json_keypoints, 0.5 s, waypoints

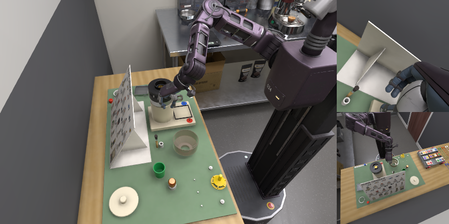R 545 -58 1062, 0 -1 -100, 97 -26 0, 19, tips 13 23 104, 20 55 105, 6 54 105, -8 34 55, -18 32 49. Base. Camera 637 539 1665, -11 -68 -73, -98 18 -2
{"arm": {"points": [545.3, -57.0, 1182.2, 526.4, -53.0, 1062.2, 563.6, -63.0, 1062.2], "thumb": [12.8, 23.2, 104.5], "index": [19.9, 54.5, 105.5], "middle": [5.6, 54.3, 105.3], "ring": [-8.4, 33.7, 55.2], "little": [-17.9, 32.4, 49.4]}, "base": [0.0, 0.0, 0.000]}

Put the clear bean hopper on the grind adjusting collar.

{"arm": {"points": [536.7, 14.5, 1061.2, 517.7, 14.2, 941.2, 555.8, 13.9, 941.2], "thumb": [12.8, 23.8, 104.6], "index": [19.9, 54.7, 105.7], "middle": [5.6, 54.5, 105.6], "ring": [-8.5, 33.8, 54.7], "little": [-17.6, 32.5, 49.1]}}
